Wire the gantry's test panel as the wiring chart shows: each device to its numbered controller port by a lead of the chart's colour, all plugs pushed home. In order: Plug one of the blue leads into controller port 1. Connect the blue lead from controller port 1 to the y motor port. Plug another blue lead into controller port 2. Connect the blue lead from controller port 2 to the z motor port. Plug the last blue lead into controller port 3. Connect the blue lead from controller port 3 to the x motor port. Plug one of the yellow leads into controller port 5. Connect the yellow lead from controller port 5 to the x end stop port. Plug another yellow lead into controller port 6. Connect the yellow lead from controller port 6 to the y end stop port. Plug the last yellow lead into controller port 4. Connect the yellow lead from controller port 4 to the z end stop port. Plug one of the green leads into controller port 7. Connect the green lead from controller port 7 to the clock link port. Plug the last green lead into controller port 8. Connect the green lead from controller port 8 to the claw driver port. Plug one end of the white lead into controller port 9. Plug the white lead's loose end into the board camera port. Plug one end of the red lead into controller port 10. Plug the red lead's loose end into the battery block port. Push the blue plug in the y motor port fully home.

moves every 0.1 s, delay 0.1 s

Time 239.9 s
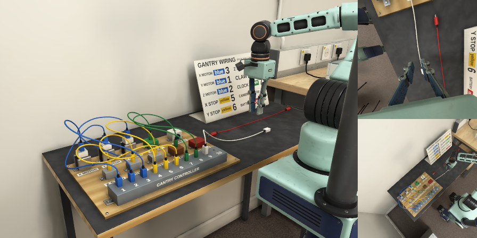C521 R572597524504600503440500580024e642512474

R513502514505500494500
R504501505
hold
hold
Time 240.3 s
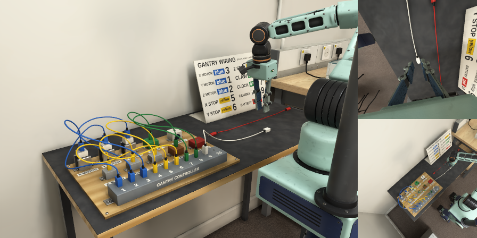C521 R578598531513599510440500580024e640510475

R501506500505500493500
R503512500510500486500
R503517500513500480500e466486514
R505521500516500477500e456492522
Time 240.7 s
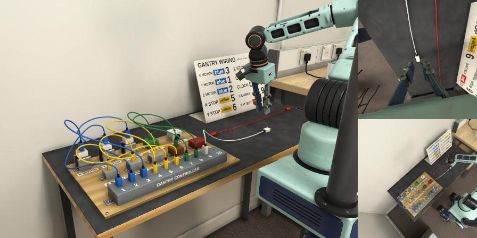C521 R579601531523596518440500580024e635507476

R505523501518500476500e450501529
R504523501517500477500e447513534
R502521501514500481500e452521532
R501518500511500485500
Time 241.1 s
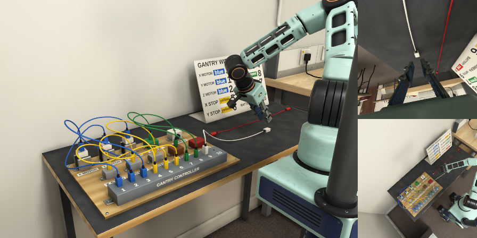C521 R581611532553575540440500580024e614507488

R500511499506500491500
hold
hold
hold
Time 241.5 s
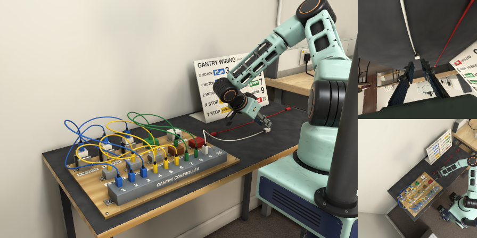C521 R581616532563562547440500580024e603514495

R502506503
R504511506
R504514506
R503513504
